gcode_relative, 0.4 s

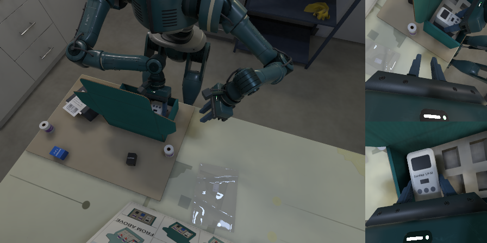R 382 91 77, 45 9 -89, 3 -100 -9, 60. L 394 295 196, 19 -46 -87, -92 -38 0, 26. Base. Camera 743 356 810, -43 -17 -89, -36 93 -1

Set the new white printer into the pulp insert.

T1 G91 G1 X-0.7 Y1.7 Z-10.9 A-2.6 B-1.5 C0.2 S48.2
